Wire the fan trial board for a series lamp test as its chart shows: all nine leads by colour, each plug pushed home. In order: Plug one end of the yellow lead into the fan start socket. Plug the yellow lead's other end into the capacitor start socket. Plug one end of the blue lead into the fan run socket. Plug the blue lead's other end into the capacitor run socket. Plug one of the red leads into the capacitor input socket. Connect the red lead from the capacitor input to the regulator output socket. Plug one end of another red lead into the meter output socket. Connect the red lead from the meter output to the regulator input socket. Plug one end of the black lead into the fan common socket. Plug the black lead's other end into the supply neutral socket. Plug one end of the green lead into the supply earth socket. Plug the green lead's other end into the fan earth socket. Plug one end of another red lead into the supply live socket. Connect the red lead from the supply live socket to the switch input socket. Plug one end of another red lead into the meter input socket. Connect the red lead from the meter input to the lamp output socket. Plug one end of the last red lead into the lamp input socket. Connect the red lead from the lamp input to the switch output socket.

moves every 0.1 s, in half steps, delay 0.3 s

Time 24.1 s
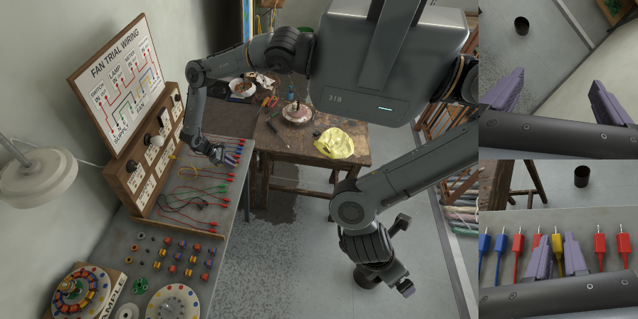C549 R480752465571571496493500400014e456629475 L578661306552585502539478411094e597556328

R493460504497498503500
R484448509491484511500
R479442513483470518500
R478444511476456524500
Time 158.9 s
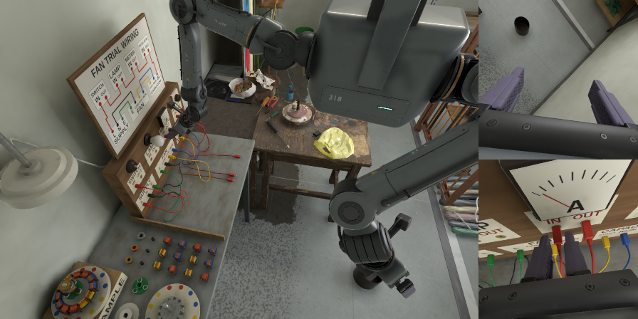C549 R411701470432571516524500597021e453574483 L578661306552585502539478411094e597556328

R564524511471550463500
R564528511476556464500
R563532511482558464500
R561534512489560466500
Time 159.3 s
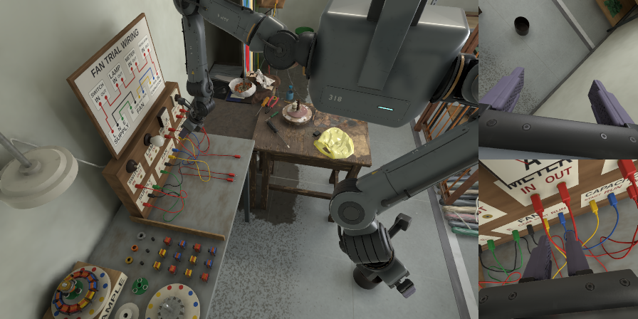C549 R426703471448584514542511590024e457569486 L578661306552585502539478411094e597556328

R558536511494562468500
R557538509499564471500
R556540509504566473500
R554540510508566474500
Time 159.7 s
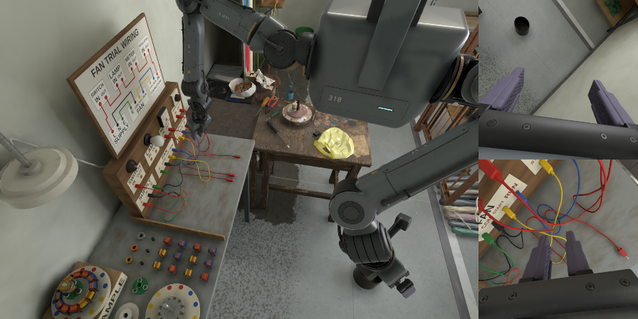C549 R440710474478596517578506562024e457571487 L578661306552585502539478411094e597556328

R551538509513564477500
R549536507516564478500
R544536507519564479500
R542536507524564482500
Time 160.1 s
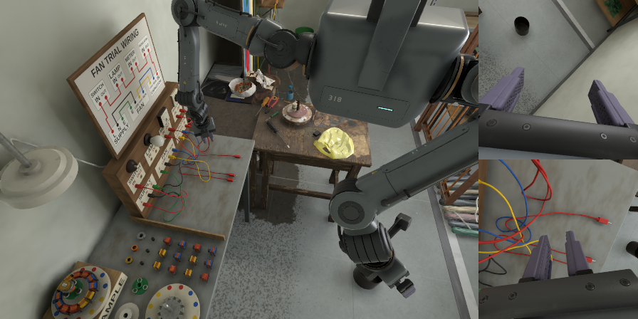C549 R453718476509597522598487517024e453580484 L578661306552585502539478411094e597556328

R540536506526564483500
R537534505526564483500
R533532504529562484500
R530530503530560484500
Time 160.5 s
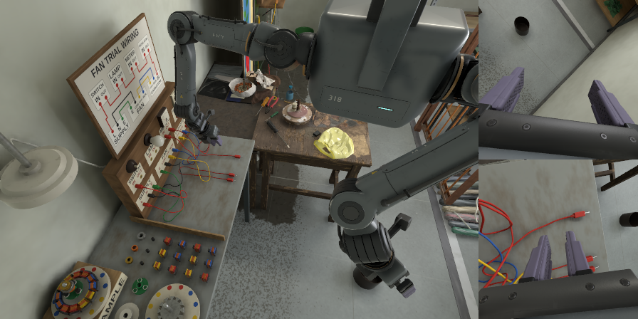C549 R463726478535590525591474467024e448591477 L578661306552585502539478411094e597556328

R525528500532560483500
R522528503535560484500
R520526504534554487500
R520526502530546488500
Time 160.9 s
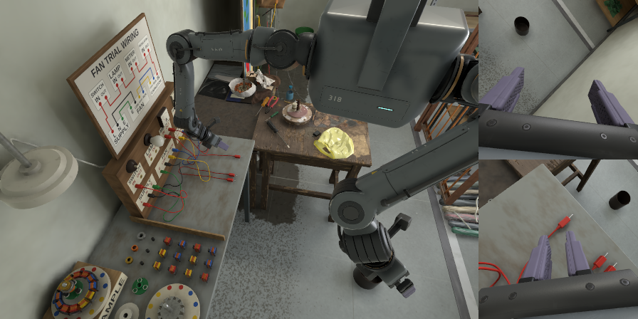C549 R470734478557579521561476424024e446603470 L578661306552585502539478411094e597556328

R515528499522536491500
R513528500515524493500e510538484
R506518500
hold
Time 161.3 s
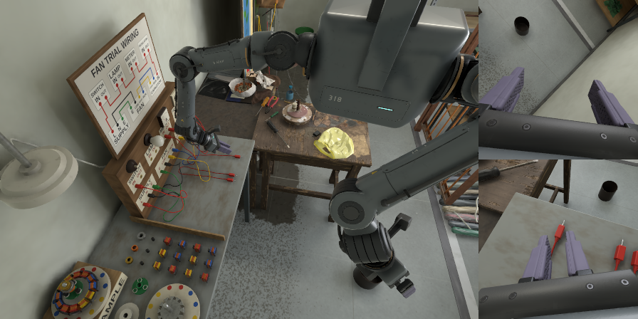C549 R475739479573568513522494403024e447616465 L578661306552585502539478411094e597556328

hold
R501500502500500500500
hold
hold
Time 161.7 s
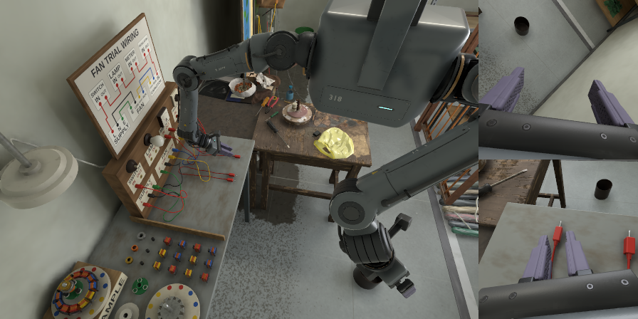C549 R476743479576564509512500401024e448621463 L578661306552585502539478411094e597556328

R498502501 L500496500
Re503500495 L500488500e500488500
Re506500492 L500480500e500480500
Re510502491 L500474500e500474500
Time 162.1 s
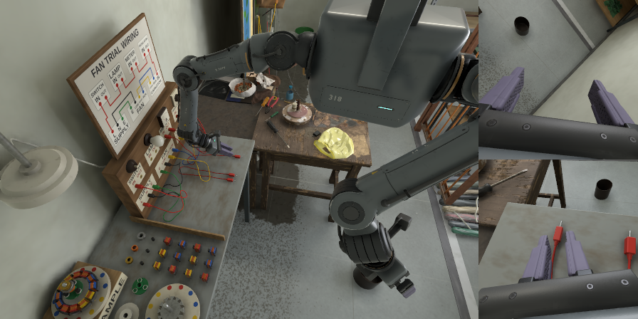C549 R477743479576564509512500401024e448621463 L578661306552585502539478411094e597556328

Re513502489 L500470500e500468500
Re515502489 L500464500e500464500
Re518504490 L500462500e500462500
Re520504489 L500462500e500462500
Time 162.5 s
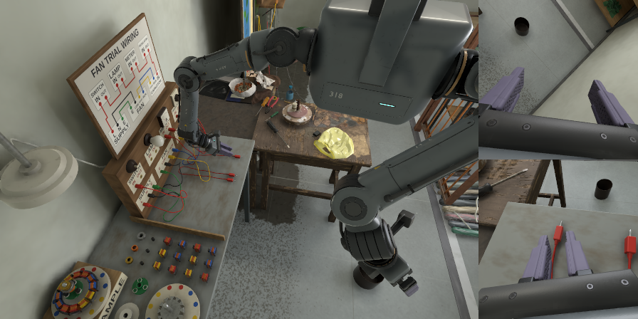C549 R476744479576564509512500401024e449622461 L578657306552585502539478411094e597552328

Re522504489 L500464500e499464498
Re524504490 L500466500e499466498
R502500499e523504493 L500472500e499470498
Re517502494 L500478500e500478500
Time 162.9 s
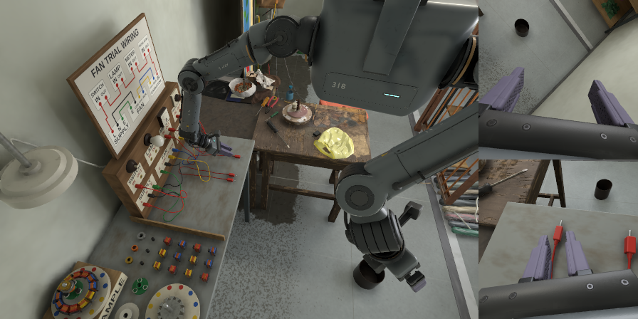C549 R476744479576564509512500401024e453623459 L578649306552585502539478411094e597544328

R500498500 L500486500e500486500
L500492500
hold
hold
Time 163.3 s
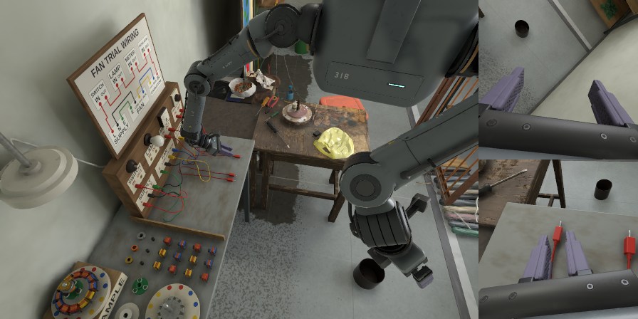C549 R477744479576564509512500401024e458624457 L578642306552585502539478411094e597537328

hold
R516510505500498500500
R534522508
R538530507500498500500
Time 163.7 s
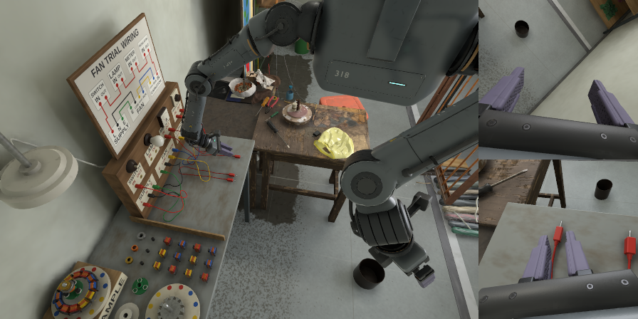C549 R476743479576564509512500401024e458623457 L578641306552585502539478411094e597537328

R525530505
R511524503
R505516503500500500476
R500508500
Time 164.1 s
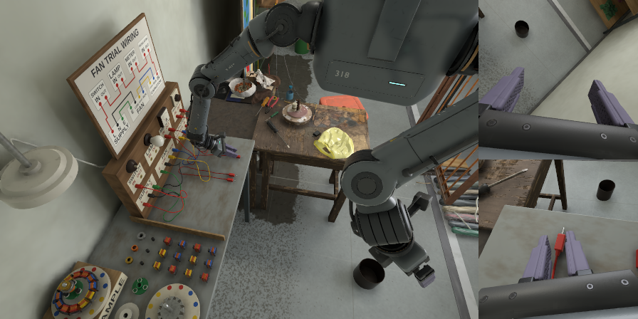C549 R483748480576564510513500401024e461627457 L578641306552585502539478411094e597537328

hold
hold
hold
hold
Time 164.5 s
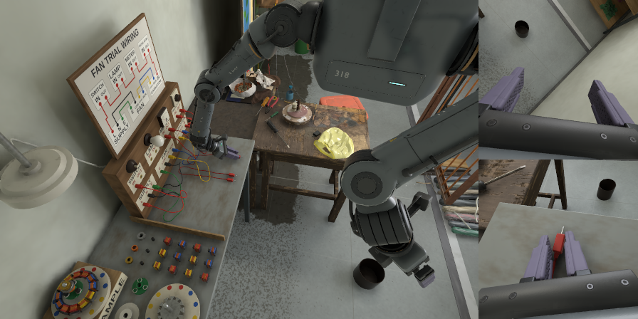C549 R484751480576564510513500401015e465631456 L578641306552585502539478411094e597537328

R500498500
R496482499
R491464497495498504500
R481454494481492512500
R476454491465484522500
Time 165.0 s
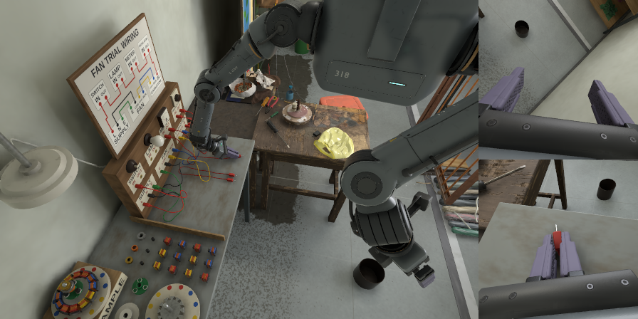C549 R484751480576564510513500401012e465631456 L578641306552585502539478411094e597537328

R473460488455478529500
R470464485451474537500
R467466483450472541500
R463468483453468543500
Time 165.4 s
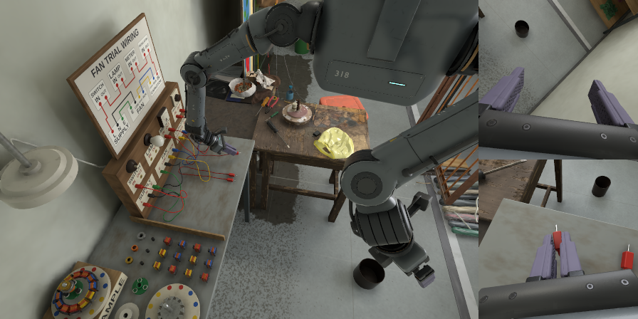C549 R480743479569572505520488403012e454615463 L578641306552585502539478411094e597537328

R460468479455466544500
R457468478460464546500
R453466479465464549500
R450466476470462550500
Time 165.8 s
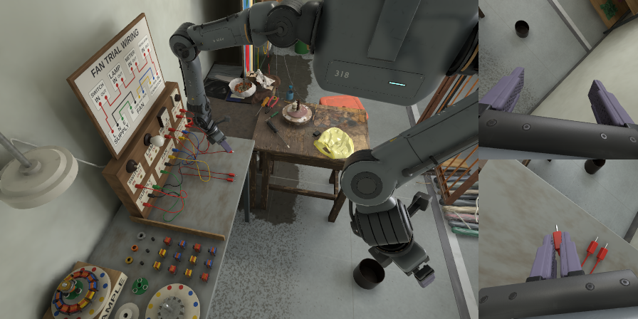C549 R473735475545589489548465420012e449596472 L578641306552585502539478411094e597537328

R446466476475460552500
R443466474481460552500
R443466472486462555500
R440464471491462556500
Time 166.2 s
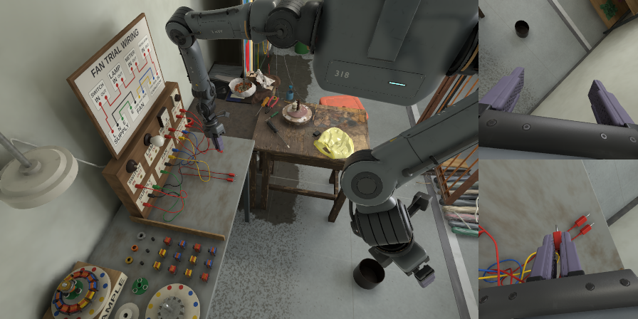C549 R463727470516595473580471447012e448587475 L578641306552585502539478411094e597537328

R440464471497462556500
R438466470504462558500
R438466470508464558500
R438468470512466557500
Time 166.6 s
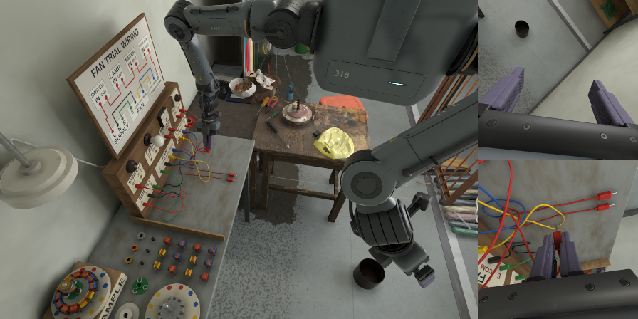C549 R450720464487592463597504476012e448583475 L578641306552585502539478411094e597537328

R438468472519466557500
R441470473525468557500
R443474474529470556500
R446476476533472557500
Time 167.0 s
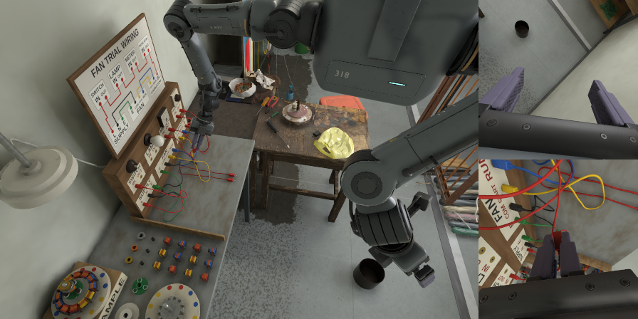C549 R436712458460583461589545504012e448582475 L578641306552585502539478411094e597537328

R449478479537476555500
R451482480539478555500
R454486481539482550500e505552484
R458492486535486543500
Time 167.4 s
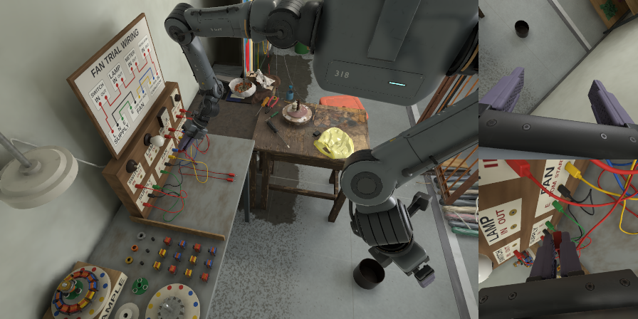C549 R423706452436568465558573536012e448586475 L578641306552585502539478411094e597537328

R458498488524490530500
R465506497516496516500
R476506497509498508500
hold
